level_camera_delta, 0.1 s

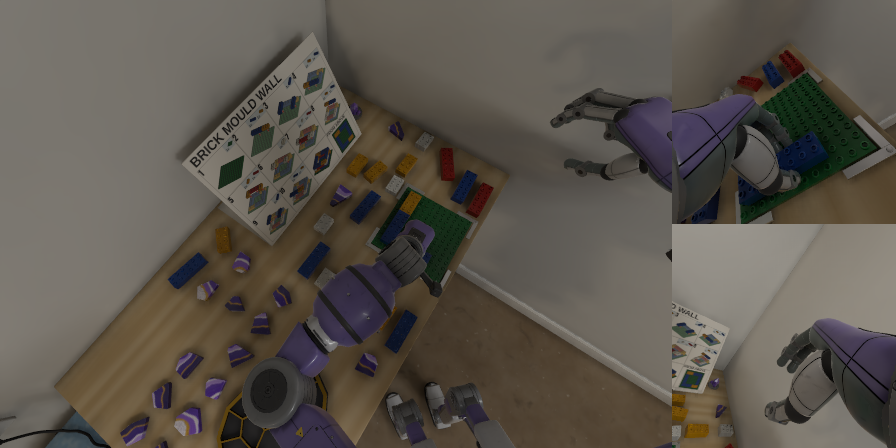R 318 370 259, -25 82 52, -35 -57 74, 48, tips 15 15 124, 24 78 125, 6 78 125, -10 40 66. L 172 738 209, 0 100 0, -56 0 -83, 29, tips 15 -24 124, 24 -68 125, 6 -67 126, -10 -43 55. Base. Camera 769, -2 94 35, 100 2 0

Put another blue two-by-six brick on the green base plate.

R500500500500500500501t500500500i500499500m500500500r500500500 L499488500500500500502t500501500i500498500m500498500r500500500 B500500500
